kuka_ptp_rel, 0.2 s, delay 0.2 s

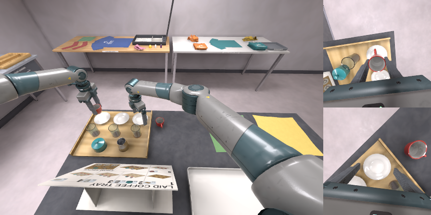R joints 77 -7 -94 53 -100 80 -64, 679 117 42, 0 0 -100, -82 -58 0, 128. L joints 92 46 -109 77 -85 73 -65, 701 386 113, 0 0 -100, 100 -8 0, 56. Torso joints 804. Base. Camera 148 -10 681, 69 -3 -72, -5 -100 0

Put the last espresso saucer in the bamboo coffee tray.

R: PTP_REL {A1 2.26, A2 4.96, A3 1.01, A4 8.71, A5 1.14, A6 2.07, A7 3.93}
L: PTP_REL {A1 0.02, A2 -0.04, A3 0.00, A4 0.01, A5 -0.01, A6 0.03, A7 0.05}
L: GRIP(51.4)
